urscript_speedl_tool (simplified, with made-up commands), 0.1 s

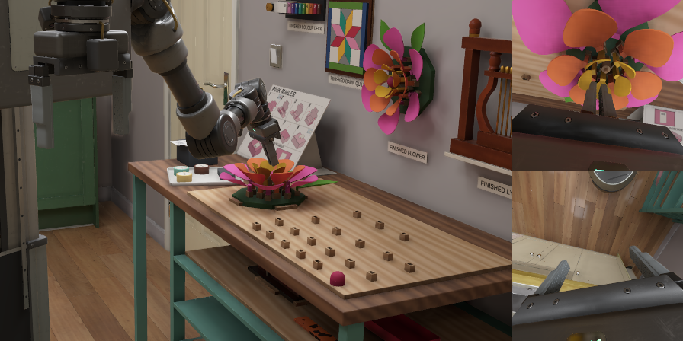R -206 171 908, 0 100 0, 59 0 81, 110. L 59 464 2073, 32 93 16, -43 -1 90, 7. Base. Camera 1432, 1 23 97, 100 -2 0

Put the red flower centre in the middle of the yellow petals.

right: speedl(in_tool([0.000, 0.000, 0.000, 0.00, 0.00, 0.00]), a=5)
right: rq_move(0)
left: speedl(in_tool([0.032, -0.208, -0.056, 0.02, -0.14, 0.13]), a=5)
left: rq_move(236)
set_base([0.000, 0.000, 0.00])
